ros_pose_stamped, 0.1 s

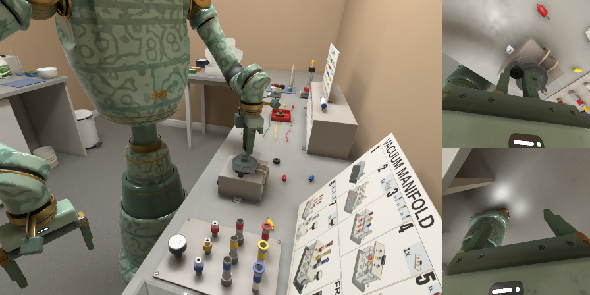R 375 -407 837, 0 0 -100, 0 -100 0, 110. L 420 134 916, 0 0 -100, 84 -55 0, 25. Base. Camera 831 -400 1282, -62 62 -48, 70 71 2
right_pose: {position: {x: 0.3747, y: -0.4069, z: 0.8370}, orientation: {x: 1.000, y: 0.000, z: 0.000, w: 0.000}}
right_gripper: {position: 0.1100}
left_pose: {position: {x: 0.4196, y: 0.1337, z: 0.9157}, orientation: {x: -0.880, y: -0.475, z: 0.002, w: 0.000}}
left_gripper: {position: 0.0249}
base: {forward: 0.0000, left: 0.0000, turn_left: 0.000}

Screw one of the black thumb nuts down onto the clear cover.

right_pose: {position: {x: 0.3752, y: -0.4070, z: 0.8367}, orientation: {x: 1.000, y: 0.000, z: 0.000, w: 0.000}}
left_pose: {position: {x: 0.4212, y: 0.1336, z: 0.9160}, orientation: {x: -0.971, y: -0.237, z: -0.002, w: 0.000}}
left_gripper: {position: 0.0206}
